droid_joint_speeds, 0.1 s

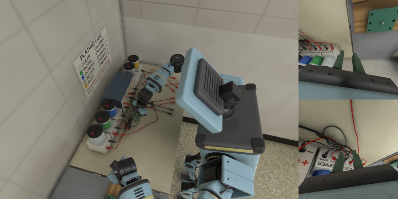R joints 111 35 -106 102 81 -52 20, 532 -89 101, 27 33 -90, -77 64 0, 26. L joints 128 67 -104 118 85 -69 32, 496 301 221, 40 -14 -90, 34 94 0, 26. Torso joints 468. Base. Camera 265 535 1109, 17 -62 -77, -96 -27 1

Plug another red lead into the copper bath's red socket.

[-0.05, 0.39, 0.09, 0.03, 0.76, -0.08, -1.78, 0.77, 0.01, 0.00, 0.01, 0.00, 0.00, -0.01, 0.00, 0.77, -0.002, 0.000, 0.000, 0.00]
